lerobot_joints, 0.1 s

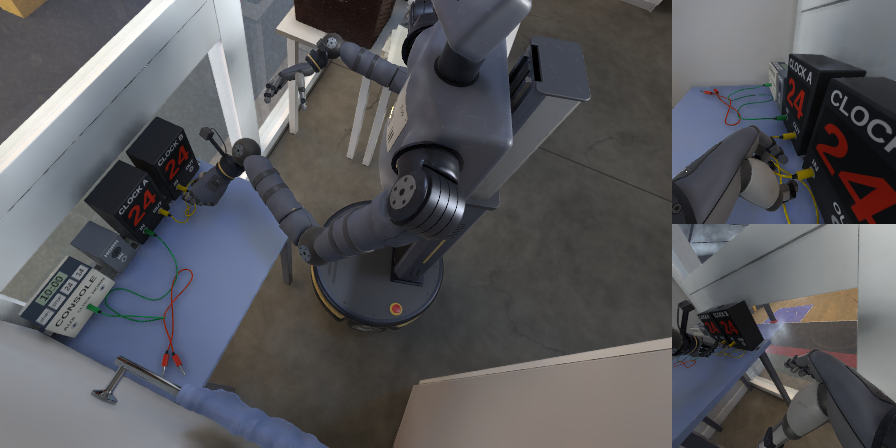R joints -16 19 23 106 79 -67 -1, 417 -269 90, 5 81 -58, 100 -7 0, 96, tips 15 -12 123, 21 106 124, 4 106 125, -13 107 122, -28 104 102. L joints 29 2 -48 77 -29 -86 135, 622 70 60, 62 -17 -76, -26 -97 0, 14, tips 15 -26 124, 15 -68 125, 6 -44 74, -10 -40 66, -21 -39 59. Torso joints 634. Base. Camera 232 559 1052, -2 -42 -91, -99 -14 9
{"right_j1.pos": -15.6, "right_j2.pos": 19.0, "right_j3.pos": 22.8, "right_j4.pos": 106.1, "right_j5.pos": 78.9, "right_j6.pos": -66.7, "right_j7.pos": -0.5, "right_grip.pos": 100, "right_thumb_x.pos": 15.0, "right_thumb_y.pos": -12.0, "right_thumb_z.pos": 123.1, "right_index_x.pos": 21.1, "right_index_y.pos": 105.6, "right_index_z.pos": 124.2, "right_middle_x.pos": 4.0, "right_middle_y.pos": 106.3, "right_middle_z.pos": 125.3, "right_ring_x.pos": -12.5, "right_ring_y.pos": 106.7, "right_ring_z.pos": 121.6, "right_little_x.pos": -28.1, "right_little_y.pos": 104.4, "right_little_z.pos": 102.2, "left_j1.pos": 28.9, "left_j2.pos": 2.3, "left_j3.pos": -48.2, "left_j4.pos": 77.1, "left_j5.pos": -28.8, "left_j6.pos": -85.8, "left_j7.pos": 134.6, "left_grip.pos": 15, "left_thumb_x.pos": 15.3, "left_thumb_y.pos": -26.4, "left_thumb_z.pos": 124.1, "left_index_x.pos": 15.4, "left_index_y.pos": -68.0, "left_index_z.pos": 125.2, "left_middle_x.pos": 6.2, "left_middle_y.pos": -43.5, "left_middle_z.pos": 74.1, "left_ring_x.pos": -10.1, "left_ring_y.pos": -40.1, "left_ring_z.pos": 65.9, "left_little_x.pos": -21.0, "left_little_y.pos": -39.4, "left_little_z.pos": 59.1, "t1.pos": 634.2, "forward.pos": 0.0, "left.pos": 0.0, "turn_left.pos": 0.0}

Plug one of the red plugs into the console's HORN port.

{"right_j1.pos": -15.6, "right_j2.pos": 19.0, "right_j3.pos": 22.7, "right_j4.pos": 106.2, "right_j5.pos": 78.8, "right_j6.pos": -66.6, "right_j7.pos": -0.4, "right_grip.pos": 100, "right_thumb_x.pos": 14.9, "right_thumb_y.pos": -12.0, "right_thumb_z.pos": 123.1, "right_index_x.pos": 21.1, "right_index_y.pos": 105.6, "right_index_z.pos": 124.3, "right_middle_x.pos": 3.9, "right_middle_y.pos": 106.3, "right_middle_z.pos": 125.3, "right_ring_x.pos": -12.6, "right_ring_y.pos": 106.7, "right_ring_z.pos": 121.6, "right_little_x.pos": -28.2, "right_little_y.pos": 104.3, "right_little_z.pos": 102.2, "left_j1.pos": 28.4, "left_j2.pos": 6.2, "left_j3.pos": -46.3, "left_j4.pos": 85.8, "left_j5.pos": -23.8, "left_j6.pos": -91.0, "left_j7.pos": 126.2, "left_grip.pos": 15, "left_thumb_x.pos": 15.2, "left_thumb_y.pos": -26.5, "left_thumb_z.pos": 124.1, "left_index_x.pos": 15.4, "left_index_y.pos": -68.0, "left_index_z.pos": 125.1, "left_middle_x.pos": 5.7, "left_middle_y.pos": -43.7, "left_middle_z.pos": 73.6, "left_ring_x.pos": -10.2, "left_ring_y.pos": -40.0, "left_ring_z.pos": 65.8, "left_little_x.pos": -21.4, "left_little_y.pos": -39.5, "left_little_z.pos": 58.7, "t1.pos": 633.9, "forward.pos": 0.1, "left.pos": 0.0, "turn_left.pos": 0.0}
